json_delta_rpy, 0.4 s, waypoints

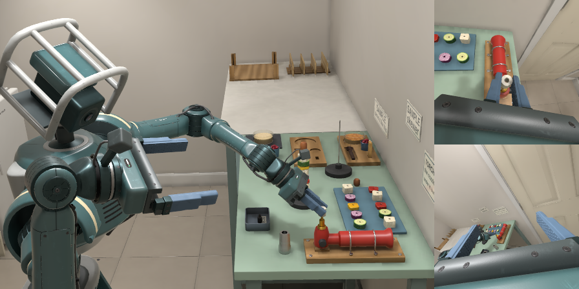R 361 -384 1406, 85 49 -17, 42 -84 -34, 110. L 626 175 1021, 74 -18 -65, -24 -97 -1, 19. Base. Camera 455 -1131 1754, -7 92 -38, 100 5 -6

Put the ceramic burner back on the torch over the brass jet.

{"left": {"position": {"x": -0.1, "y": -0.2, "z": -10.6}, "rotation": {"roll": 0.0, "pitch": -0.1, "yaw": 0.0}, "grip": 0.12}, "base": {"forward": -0.1, "left": 0.2, "turn_left": 0.0}}
